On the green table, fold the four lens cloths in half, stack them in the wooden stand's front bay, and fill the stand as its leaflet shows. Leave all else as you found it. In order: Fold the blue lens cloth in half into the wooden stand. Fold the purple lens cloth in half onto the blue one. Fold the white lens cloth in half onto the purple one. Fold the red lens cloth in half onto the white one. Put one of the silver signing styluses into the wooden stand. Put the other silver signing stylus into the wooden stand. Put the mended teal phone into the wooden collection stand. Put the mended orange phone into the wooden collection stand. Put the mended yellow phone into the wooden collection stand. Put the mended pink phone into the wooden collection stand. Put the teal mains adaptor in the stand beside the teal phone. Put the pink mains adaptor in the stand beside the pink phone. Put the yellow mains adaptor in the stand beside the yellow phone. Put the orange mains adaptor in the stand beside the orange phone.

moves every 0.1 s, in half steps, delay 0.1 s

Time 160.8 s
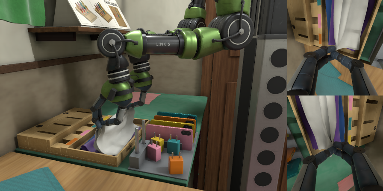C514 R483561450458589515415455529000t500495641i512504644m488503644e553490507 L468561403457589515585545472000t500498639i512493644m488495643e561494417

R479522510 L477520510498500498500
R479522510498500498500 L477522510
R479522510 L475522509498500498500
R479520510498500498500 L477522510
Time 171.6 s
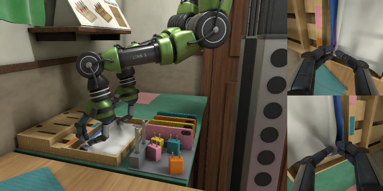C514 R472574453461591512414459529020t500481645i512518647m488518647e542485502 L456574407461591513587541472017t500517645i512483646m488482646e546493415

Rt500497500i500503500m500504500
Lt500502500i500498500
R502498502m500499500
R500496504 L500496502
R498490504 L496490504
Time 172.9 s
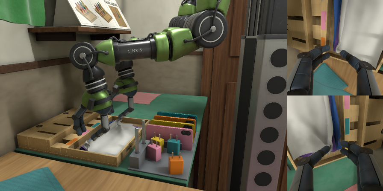C514 R473567453465594504412465532024t500479645i512520646m488520646e544487506 L457567407469593518590535473021t500519645i512481646m488481646e543492415

R516496480483498494500t500504500i500496500m500495500 L534496520512502485500t500497501
R518498478485500494500t500502501i500497501m500497501 L536498520509500487500t500500502i500501502m500502502
R518498480485500494500t500503500i500496500m500496500 L534498520509500489500t500497501i500503501m500504501
R518500484485498492500t500504500i500496500m500495500 L531500513507502489500t500495500i500505500m500505500
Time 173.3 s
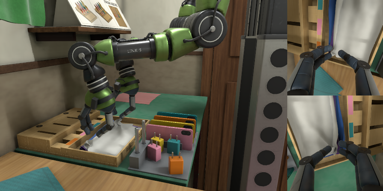C514 R475567449468595495411472535015t500483645i512516646m488515647e545488507 L462567410476594523592530474013t500515645i512485647m488486647e543492415

R515506490485498492500t500504500i500495500m500495500 L523504507507502487500t500495500i500506500m500506500
R513512495487498491500t500504500i500496500m500495500 L518510502505502487500t500495500i500506500m500506500
R512518499489498491500t500504500i500495500m500495500 L512516499503502488500t500495500i500505500m500506500
R508518499491498491500t500504500i500495500m500495500 L510520499501502490500t500495500i500506500m500506500
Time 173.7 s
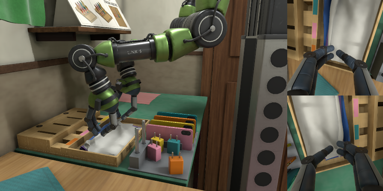C514 R478569447473596488409479535005t500488645i512511646m488509647e545488508 L466569411483595527594524474001t500509646i512491647m488492647e542492414

R508516499495498493500t500504500i500495500m500495500 L506518499499502492500t500497499i500503499m500503499
R506512501497498494500t500504500i500495500 L504512498t500489495i500509496m500510496
Rt500504500i500496500 Lt500480489i500516492m500516492
Rt500501499i500498499m500498499 Lt500476485i500520490m500520489
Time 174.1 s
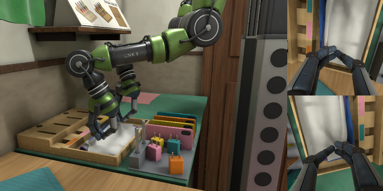C514 R478571447477596485408483535000t500492645i512505647m488505647e543487507 L466571410487595527594521473000t500503644i512497645m488497646e540492414

Rt500509495i500492496m500491496 Lt500483490i500514493m500515492
Rt500518490i500485492m500484492 Lt500491495i500508496m500509495
Rt500524486i500481490m500480489 Lt500498499i500502499m500503498
Rt500517491i500487494m500486493 Lt500503501i500498501m500499500
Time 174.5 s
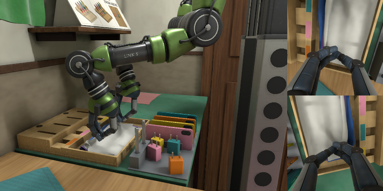C514 R478571447477596485408483535000t500497643i512501645m488501645e543487507 L466571410487595527594520473000t500502643i512497645m488498645e539492414

R502500502t500509496i500492497m500491496 L502500502i500498501
R502502502t500502499i500498499m500497499 L502502502
R500506502t500496502i500502501m500501501 L502506502t500501500
R500508502t500497501m500501500 L500508502m500500501
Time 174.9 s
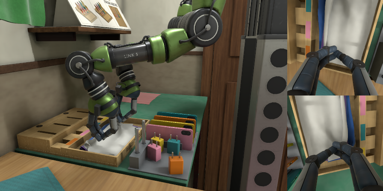C514 R478572447477596485408483535000t500496644i512502645m488502646e543487507 L466572410487595527594520473000t500504644i512496646m488497646e539491414

R500512502m500501500 L500510502m500500501
R500514502 L498512502m500500501
R500516502 L500514502m500500499
R500516502 L500516502m500500499
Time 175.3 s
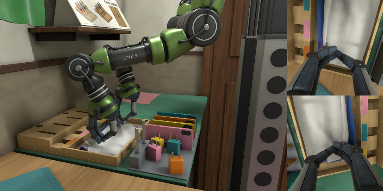C514 R478574447477596485408483535000t500494644i512503646m488503646e542486506 L466574410487595527594520473000t500505643i512496646m488497646e538491414

R500514502 L500514502
R500512502 L500512502i500501500
R500510502t500504498i500497498m500495498 L500510502500500500500
R500508502t500514493i500489495m500488494
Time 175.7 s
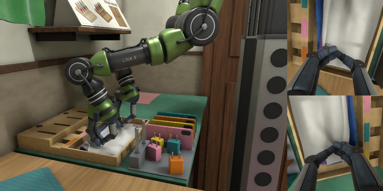C514 R478577447477596485408483535000t500495644i512503646m488503646e540485505 L465577411487595527594520473000t500505643i512496646m488497646e537491413

Rt500522486i500482490m500481489 L502504502
Rt500522487m500481489
Rt500520488m500482490
Rt500518489 L502498502
hold
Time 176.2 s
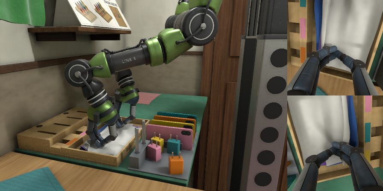C514 R477577447477596485408483535000t500499642i512501645m488500645e540485505 L465577411487595527594520473000t500505643i512497646m488497646e536491413

Lm500501500
hold
R502500502
L502500502t500499501
hold
Lt500499500
R502500500
Lt500496498i500504498m500504498
L502500502t500486493i500511494m500512494
R502500502 Lt500478486i500518490m500519489
Lt500478486i500518490m500519489
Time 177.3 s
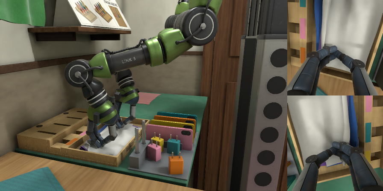C514 R477578447477596485408483535000t500499642i512501645m488499645e540485505 L465578411487595527594520473000t500502643i512497645m488498646e536491413

Lt500480487m500518490
hold
Li500516491
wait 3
R502500500 L502500502
hold
hold
R498500504 L498498502
R495500506 L494498503
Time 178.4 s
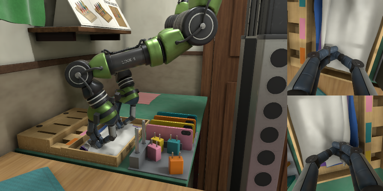C514 R477578447477596485408483535000t500499642i512501645m488499645e539485505 L465578411487595527594520473000t500500642i512499645m488499645e536491413

R491498507 L491498505
R491498507 L489498505
R489498507 L489498505
R489500507 L489498505
